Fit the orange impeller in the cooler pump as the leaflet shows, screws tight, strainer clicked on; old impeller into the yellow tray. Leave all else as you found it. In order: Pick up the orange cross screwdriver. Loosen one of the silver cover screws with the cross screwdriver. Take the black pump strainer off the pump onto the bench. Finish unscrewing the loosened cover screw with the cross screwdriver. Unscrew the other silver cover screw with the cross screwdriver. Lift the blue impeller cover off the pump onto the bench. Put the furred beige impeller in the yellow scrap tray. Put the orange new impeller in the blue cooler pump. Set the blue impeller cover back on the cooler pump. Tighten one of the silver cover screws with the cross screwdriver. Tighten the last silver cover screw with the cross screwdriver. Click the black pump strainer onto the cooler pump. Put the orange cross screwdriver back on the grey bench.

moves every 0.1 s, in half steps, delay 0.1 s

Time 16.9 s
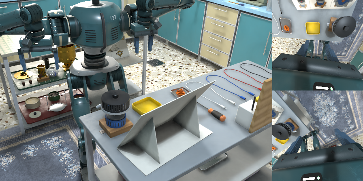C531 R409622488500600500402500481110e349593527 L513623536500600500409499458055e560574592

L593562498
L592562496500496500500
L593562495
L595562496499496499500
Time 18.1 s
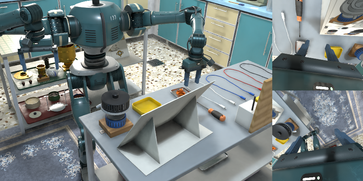C531 R409622488500600500402500481110e349593527 L575665534499600500413499451055e578601609

L593562495e500524486
L591562495500496497500e497528480
L583564496e494530477
L558560496
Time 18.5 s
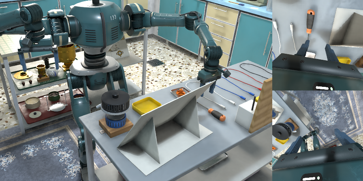C531 R409622488500600500402500481110e349593527 L592677534500600500414500449055e577605606

L531550497
L511528497
L503510497
hold
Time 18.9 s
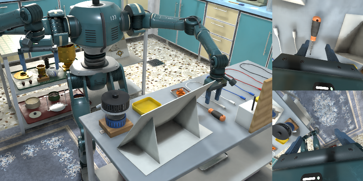C531 R409622488500600500402500481110e349593527 L598685534500600500414500449055e576610602

hold
hold
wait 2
L507526507500500500491
L514554514
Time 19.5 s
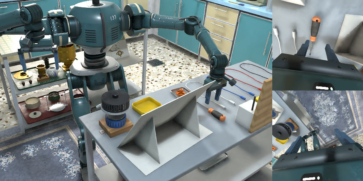C531 R409622488500600500402500481110e349593527 L598686533500600500414500449054e576610602

L518572518
L515572516
L510566510
L503554503
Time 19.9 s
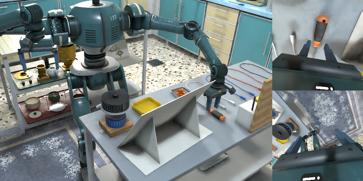C531 R409622488500600500402500481110e349593527 L602700537500600501414500449046e576616602

L500532500
hold
hold
hold
L500500500500500500460
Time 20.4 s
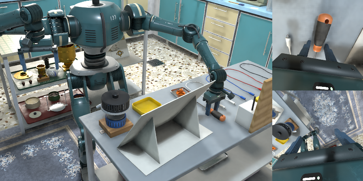C531 R409622488500600500402500481110e349593527 L602706537500600500414500449046e575620600

L500500500500500500460
L500500500499500501460
L500500500499500501465
L500500500500500500500
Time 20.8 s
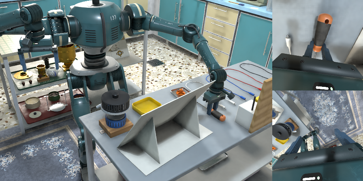C531 R409622488500600500402500481110e349593527 L602706537500600500414500449027e575620600

hold
hold
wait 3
L500472500
L500444500
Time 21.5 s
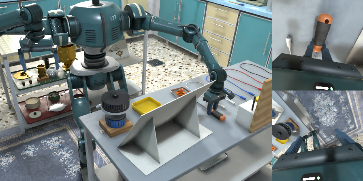C531 R409622488500600500402500481110e349593527 L602706537500600500414500449026e575620600

L500418500
L499410501e510454518
L500406500e504450518
L501408501
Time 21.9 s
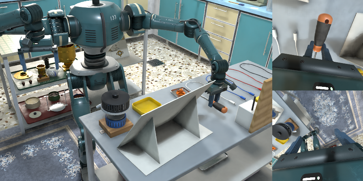C531 R409622488500600500402500481110e349593527 L602691537500600500414500449026e577613604

L501408501
R503498500500502500460 L500406500
R513498501504514504460 L500408500
R524496502511526509460 L496408499
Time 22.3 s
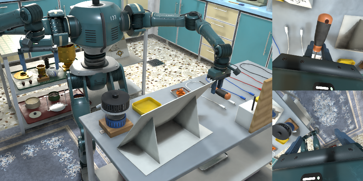C531 R409622488500600500402500481109e349593527 L602671537500600500414500449026e578605607

R540494503518540513460e551460478 L480414497497504500500
R551492503521552516460e564440482 L458424491494510500500
R555490504523558517467e572436485 L427448486489518500500
R555490504523560517500e574452483 L403472478483526500500
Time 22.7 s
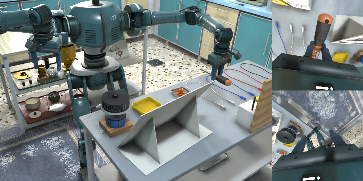C531 R418621489492599515401490513069e363582521 L596652536500600496412499453026e578598611

R557490503523560517500 L388486475482530501500
R558488504523558517500 L386488475480528503500
R559490503523558517500 L384490477480528503500
R559490503523560517500 L384490477482528501500e499492501
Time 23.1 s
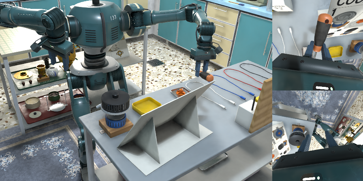C531 R430619489491593535418473550049e379578517 L573648531499598483404494472026e578597615

R559490503523560517500 L384490477482528501500e496490490
R561488502523558517500 L384490474480530500500e496494484
R562490503524558516500e559498495 L384490477479530501500e493494479
R564490502524558516500e554498497 L384490477480528503500e489490472
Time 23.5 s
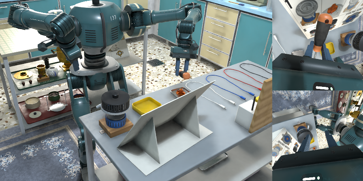C531 R443616490499585553450454573049e392578514 L549646526494595470400492494026e577595612

R564488502523560517500 L386490478482528501500
R562490500523560517500 L386490478482528501500
R562490500523558517500 L386488478480528500500
R561492502523558517500 L386488478480528500500e479486450
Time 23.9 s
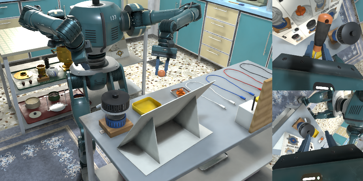C531 R455615490513577563486439578049e399579513 L528644522487591460401492513026e575594606

R555494502523560517500 L386488478480528500500e475486446
R551498506524556516500 L386488478482528501500e471490442
R551510514517540511500 L388488478482528501500e468492442
R552524527508522506500 L397490481482526501500e465492445
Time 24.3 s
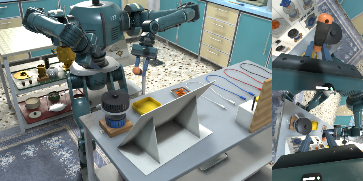C531 R467613491532569566524427564049e402581513 L503641517479584451406496534026e570591594

R542532534503510503500 L419492487486520500500e470494456
R525532531 L446494491492514500500e479496470
R510520518 L475496494494508500500
L493498499
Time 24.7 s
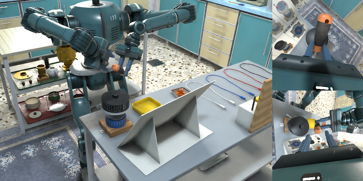C531 R476620497536567565533426558049e400581513 L485640513470579446413500548026e563590584

R500500500
R500500500
hold
hold
hold
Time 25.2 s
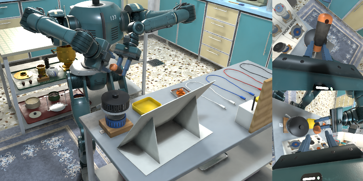C531 R476620498536567565533426558049e400581513 L485639513470579446413500549026e563590584

R506514514
R510532530
R514544542
R517548545
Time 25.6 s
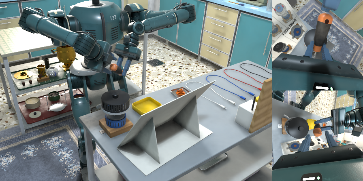C531 R477625502536567565533426558049e399581513 L485639513470579446413500549026e563590584

R518546544
R517542540
R515534533
R513528527e506500500
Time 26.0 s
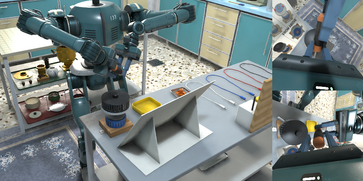C531 R481635511536567565533426558049e397583512 L485639513470579446413500549026e563590584

R508516517
hold
hold
R500498497500500500460
